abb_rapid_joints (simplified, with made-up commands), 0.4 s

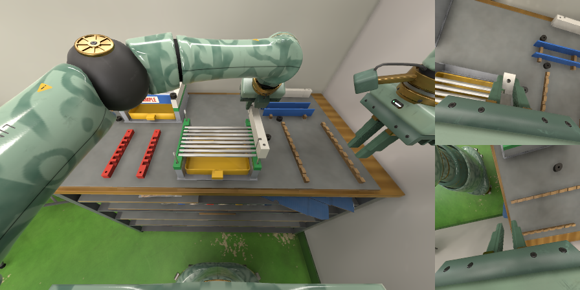R joints 133 71 -99 129 155 -124 13, 373 -300 218, 0 0 -100, 100 -1 0, 17. L joints 114 -12 -99 62 104 -93 105, 600 -120 163, 49 1 -87, -1 -100 -1, 21. Torso joints 245. Base. Head 0 50. Camera 183 0 455, 64 0 -77, 0 -100 0
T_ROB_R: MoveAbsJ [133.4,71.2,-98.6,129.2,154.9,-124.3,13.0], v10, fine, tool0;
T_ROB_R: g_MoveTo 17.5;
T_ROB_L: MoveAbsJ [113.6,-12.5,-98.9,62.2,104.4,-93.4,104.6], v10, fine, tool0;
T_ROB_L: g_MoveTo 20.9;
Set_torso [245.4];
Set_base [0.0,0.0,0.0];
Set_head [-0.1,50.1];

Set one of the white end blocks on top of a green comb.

T_ROB_L: MoveAbsJ [110.6,-12.5,-100.6,62.7,101.0,-90.9,105.2], v80, fine, tool0;
T_ROB_L: g_MoveTo 11.8;
Set_base [0.0,0.1,0.0];
